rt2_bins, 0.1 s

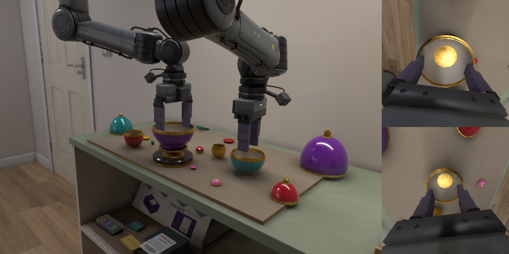R 296 -182 94, 0 0 -100, -94 -34 0, 52. L 179 3 118, 0 0 -100, 98 17 0, 92. Base. Camera -273 -695 335, 57 78 -26, 81 -59 2

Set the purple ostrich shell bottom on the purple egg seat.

0 128 128 128 128 128 128 114 128 128 128 128 128 128 38 128 128 128
